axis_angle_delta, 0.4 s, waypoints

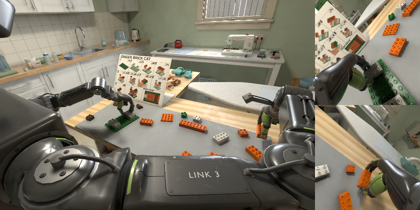R 599 -502 82, 2 0 -100, 100 6 2, 57, tips 15 12 125, 24 84 125, 6 84 125, -10 43 56, -22 41 51. L 504 124 37, 4 1 -100, -96 29 -3, 26, tips 15 -25 124, 23 -66 125, 5 -64 125, -10 -43 56, -22 -42 51. Base. Camera 0 -407 490, 72 47 -51, 52 -86 -6

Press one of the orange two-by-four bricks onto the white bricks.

right position: -1.2 7.6 0.0; rotation: 0.00 0.01 1.00 9.2; gripper: 4.2; thumb: 0.3 4.1 -1.1; index: -0.1 -2.2 -0.3; middle: 0.0 -2.1 -0.5; ring: 0.0 0.0 0.0; little: 0.0 0.0 0.0
left position: 0.0 0.0 0.1; rotation: 0.43 0.89 0.12 0.4; gripper: 4.2; thumb: 0.0 1.0 0.0; index: 0.0 -1.2 0.1; middle: 0.0 -1.3 0.0; ring: 0.0 0.1 0.2; little: 0.0 0.1 0.1
base: 0.0 0.0 0.0
